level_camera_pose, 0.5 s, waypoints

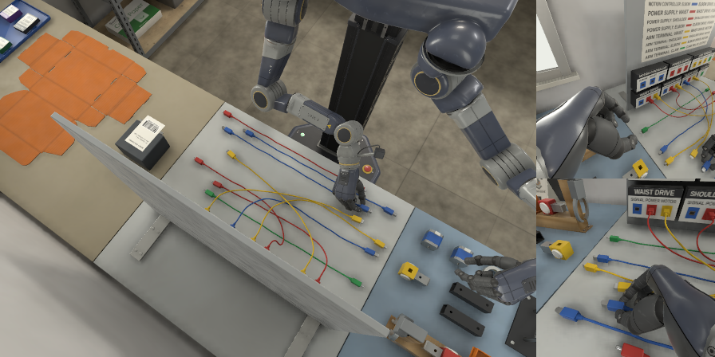R 259 1041 335, 50 80 -33, -56 0 -83, 1, tips 15 34 124, 17 58 125, 6 44 71, -10 40 63, -21 40 57. L 410 785 110, -50 78 36, 73 17 66, 12, tips 14 -28 124, 15 -66 126, 6 -43 74, -10 -40 66, -22 -39 60. Base. Camera 1056, -2 92 38, 100 3 0
R565760334550580467444500417001t500500500i500500500m500500500r500500500l500500500 L603696278450578536573517566012t500500500i500500500m500500500r500500500l500500500 B500500500

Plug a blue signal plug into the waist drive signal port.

R565754334550580467444500417000t502515495i501483494m500500495r500501495l501501497 L603696278449578536573517566011t500501499l501500499
